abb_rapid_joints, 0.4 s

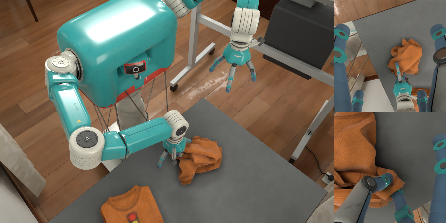R joints 87 40 -85 103 -92 76 81, 426 -97 832, 0 1 -100, -100 1 0, 0, tips 0 -4 123, 75 0 122, 0 5 127, -84 0 118. L joints 134 55 -107 95 -48 82 85, 439 158 1105, 1 0 -100, 87 50 1, 126, tips 0 73 123, 73 0 123, 0 -73 123, -73 0 123. Torso joints 382. Base. Camera 800 -471 1841, -43 39 -81, 68 74 0
T_ROB_R: MoveAbsJ [86.6,39.6,-85.3,102.6,-92.0,76.4,81.1], vmax, fine, tool0;
T_ROB_R: g_MoveTo 0.0;
T_ROB_R: Set_thumb [0.0,-3.5,123.5];
T_ROB_R: Set_index [75.4,0.0,122.1];
T_ROB_R: Set_middle [0.0,4.7,127.3];
T_ROB_R: Set_ring [-83.6,0.0,118.4];
T_ROB_L: MoveAbsJ [133.6,54.8,-107.2,95.2,-48.4,82.2,84.9], vmax, fine, tool0;
T_ROB_L: g_MoveTo 126.1;
T_ROB_L: Set_thumb [0.0,72.7,123.1];
T_ROB_L: Set_index [72.8,0.0,123.1];
T_ROB_L: Set_middle [0.0,-72.8,123.1];
T_ROB_L: Set_ring [-72.8,0.0,123.1];
Set_torso [381.8];
Set_base [0.0,0.0,0.0];

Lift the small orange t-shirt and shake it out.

T_ROB_R: MoveAbsJ [89.8,41.2,-82.6,103.5,-87.9,79.5,80.5], vmax, fine, tool0;
T_ROB_R: Set_thumb [0.0,29.1,93.8];
T_ROB_R: Set_index [75.7,0.0,121.5];
T_ROB_R: Set_middle [0.0,-47.2,72.7];
T_ROB_R: Set_ring [-85.3,0.0,117.9];
